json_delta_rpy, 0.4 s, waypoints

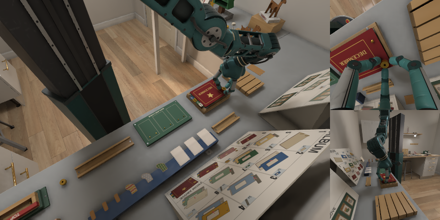R 364 337 57, 0 -1 -100, 99 11 0, 24, tips 0 -20 152, 18 10 152, -18 10 152. Base. Camera 367 -233 607, -28 50 -82, 88 47 -1

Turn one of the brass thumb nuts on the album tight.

{"arm": {"position": {"x": 0.8, "y": -0.7, "z": 0.3}, "rotation": {"roll": -0.1, "pitch": -0.1, "yaw": -0.3}, "grip": 0.14, "thumb": {"thumb_x": 0.0, "thumb_y": 3.0, "thumb_z": 0.0}, "index": {"index_x": -2.0, "index_y": -1.0, "index_z": 0.0}, "middle": {"middle_x": 2.0, "middle_y": -1.0, "middle_z": 0.0}}, "base": {"forward": -0.7, "left": 0.0, "turn_left": 0.0}}
